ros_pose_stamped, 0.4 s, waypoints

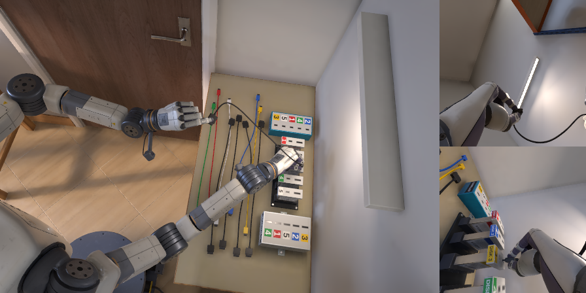R 716 -546 932, 34 -68 -65, 92 11 36, 0, tips 8 38 125, 17 53 126, 6 45 63, -10 43 57, -22 42 51. L 594 -254 1169, 67 -73 -13, 26 40 -88, 0, tips 17 -38 124, 17 -56 126, 7 -45 63, -10 -43 56, -22 -41 51. Base. Camera 207 -480 2000, 37 17 -91, 50 -86 4
right_pose: {position: {x: 0.7158, y: -0.5459, z: 0.9321}, orientation: {x: 0.654, y: 0.631, z: -0.125, w: 0.398}}
right_gripper: {position: 0.0000}
right_thumb: {thumb_x: 0.0078, thumb_y: 0.0376, thumb_z: 0.1248}
right_index: {index_x: 0.0171, index_y: 0.0529, index_z: 0.1260}
right_middle: {middle_x: 0.0065, middle_y: 0.0446, middle_z: 0.0634}
right_ring: {ring_x: -0.0105, ring_y: 0.0429, ring_z: 0.0567}
right_little: {little_x: -0.0217, little_y: 0.0416, little_z: 0.0514}
left_pose: {position: {x: 0.5943, y: -0.2536, z: 1.1688}, orientation: {x: -0.100, y: 0.745, z: -0.541, w: 0.378}}
left_gripper: {position: 0.0000}
left_thumb: {thumb_x: 0.0167, thumb_y: -0.0378, thumb_z: 0.1243}
left_index: {index_x: 0.0172, index_y: -0.0556, index_z: 0.1259}
left_middle: {middle_x: 0.0066, middle_y: -0.0452, middle_z: 0.0628}
left_ring: {ring_x: -0.0100, ring_y: -0.0435, ring_z: 0.0558}
left_little: {little_x: -0.0217, little_y: -0.0414, little_z: 0.0512}
base: {forward: 0.0000, left: 0.0000, turn_left: 0.000}

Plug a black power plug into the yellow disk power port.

right_pose: {position: {x: 0.7157, y: -0.5470, z: 0.9331}, orientation: {x: 0.653, y: 0.631, z: -0.135, w: 0.396}}
right_thumb: {thumb_x: 0.0160, thumb_y: 0.0596, thumb_z: 0.1177}
right_index: {index_x: 0.0198, index_y: 0.0333, index_z: 0.1184}
right_middle: {middle_x: 0.0064, middle_y: 0.0446, middle_z: 0.0630}
right_ring: {ring_x: -0.0107, ring_y: 0.0431, ring_z: 0.0565}
right_little: {little_x: -0.0213, little_y: 0.0416, little_z: 0.0510}
left_pose: {position: {x: 0.5941, y: -0.2539, z: 1.1687}, orientation: {x: -0.099, y: 0.745, z: -0.541, w: 0.378}}
left_thumb: {thumb_x: 0.0202, thumb_y: -0.0599, thumb_z: 0.1153}
left_index: {index_x: 0.0205, index_y: -0.0322, index_z: 0.1153}
left_middle: {middle_x: 0.0066, middle_y: -0.0452, middle_z: 0.0627}
left_ring: {ring_x: -0.0102, ring_y: -0.0437, ring_z: 0.0555}
left_little: {little_x: -0.0213, little_y: -0.0414, little_z: 0.0512}
